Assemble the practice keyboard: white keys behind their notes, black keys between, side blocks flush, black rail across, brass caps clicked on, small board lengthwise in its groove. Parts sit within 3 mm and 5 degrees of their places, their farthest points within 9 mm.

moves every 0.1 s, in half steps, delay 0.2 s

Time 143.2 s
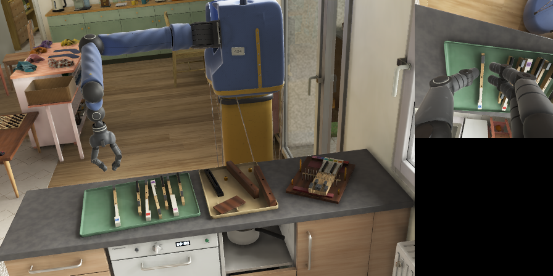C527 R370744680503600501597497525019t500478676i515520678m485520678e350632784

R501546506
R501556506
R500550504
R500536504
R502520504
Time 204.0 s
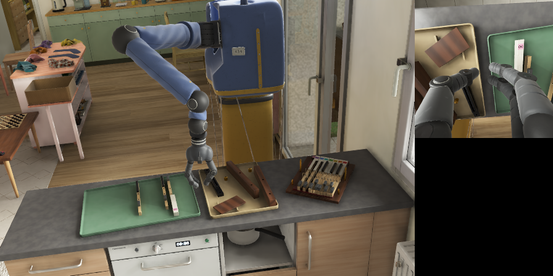C527 R471752647496600497400496500019t500478676i515520678m485520678e405611714

R373500499500488502500e437528551
R377498498502488502500e439538550
R375500501502490502500e449524547
R373500499500490500500
R383504498500490500500
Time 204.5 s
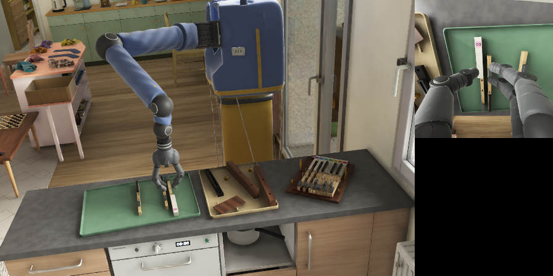C527 R436753646497600499401497490019t500478676i515520678m485520678e384621730

R398510500502492502500
R428528501502494502500
R460542500500496502500
R484542502
R498530502
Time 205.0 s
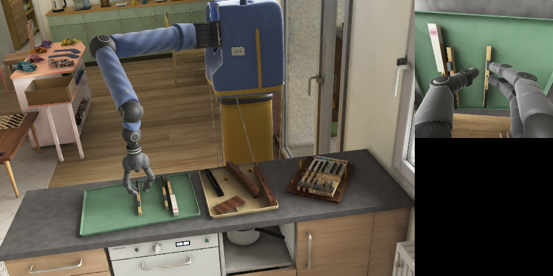C527 R408755646498600500402498483019t500478676i515520678m485520678e375624739

R502516502
R502508504
R502502504
hold
hold
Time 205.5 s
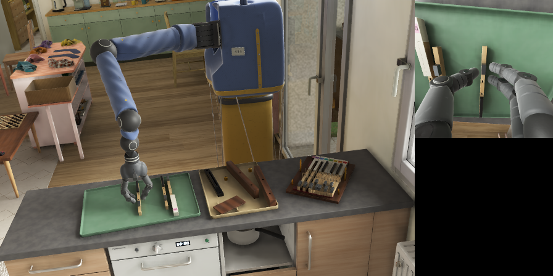C527 R404765645497600500402497481019t500478676i515520678m485520678e376628738

hold
hold
R504496502
hold
R504496502
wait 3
R502508504e505502493
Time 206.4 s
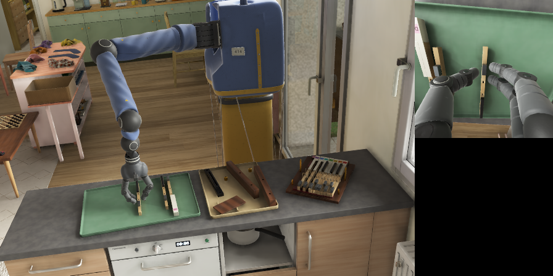C527 R405765645497600500402497481019t500478676i515520678m485520678e376628738

R500520504498500500500
R500526504
R502520504
R504510502
hold
hold
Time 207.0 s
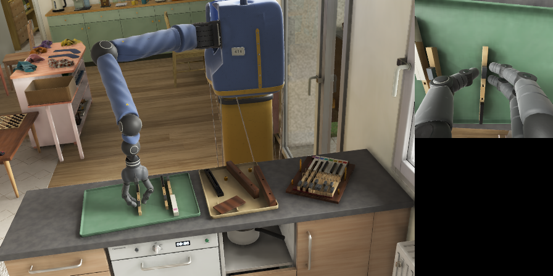C527 R405770646497600499402497481019t500478676i515520678m485520678e376629737

Rt500504500i500496500m500496500
Rt500505500
Ri500496500m500495500
Rt500505500i500496500m500495500
Rt500505500i500496500m500495500
Rt500499500i500496500m500501500
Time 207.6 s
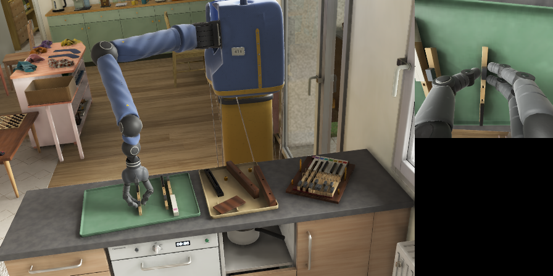C527 R405771645497600499402497481011t500483676i515517678m485516678e376630737

Rt500505498i500497499m500496498
Rt500516493i500489495m500487495
Rt500526487i500482492m500480492
Rt500520490i500485493m500484493
R502494502
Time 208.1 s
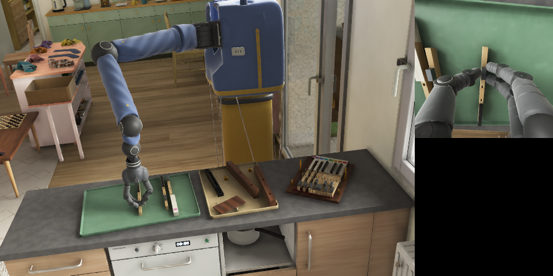C527 R405771645497600499402497481006t500485676i515514678m485514678e377630737

R502484504t500519491m500485494
R502470504
R502452502
R502440500
R500444502t500522489i500482492m500482492
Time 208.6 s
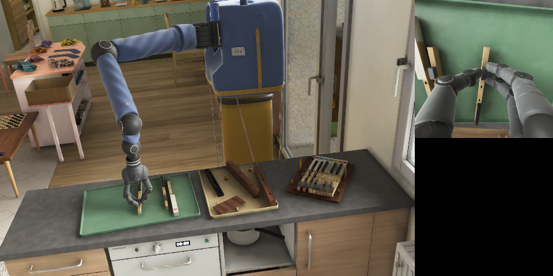C527 R405768646497600499402497481004t500486676i515514677m485513678e376629738

R502458504t500525487i500480491m500480491
R502476502t500527485i500478490m500478490
R502490502
hold
hold
